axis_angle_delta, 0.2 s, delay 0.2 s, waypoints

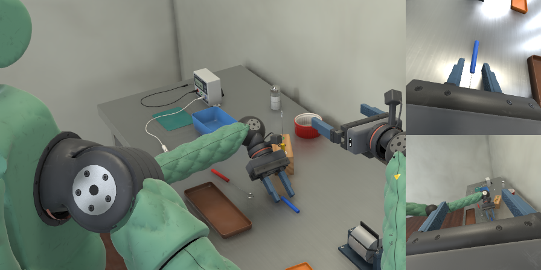R 537 -511 420, 66 74 -7, 74 -67 -4, 110. L 785 -302 17, -52 -61 -60, -77 64 0, 36. Camera -671 -771 1090, 79 37 -49, 39 -92 -8

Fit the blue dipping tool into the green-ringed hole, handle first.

right position: 0.0 0.0 0.0; rotation: -0.65 -0.75 -0.13 0.1
left position: 0.0 0.0 0.0; rotation: 0.05 0.50 0.87 0.5; gripper: 0.0
